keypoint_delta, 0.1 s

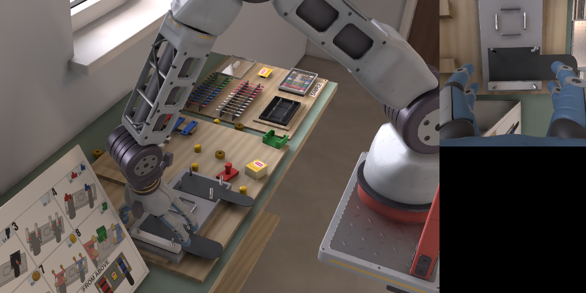R -73 824 932, 14 93 34, 91 1 -41, 124, tips 18 -70 147, 18 70 147, -18 70 147, -18 -70 147. Camera 899, 4 56 83, 100 -6 0

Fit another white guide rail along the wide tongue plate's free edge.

R495490534508501496493499502t500502500i500496501m500497501r500503501
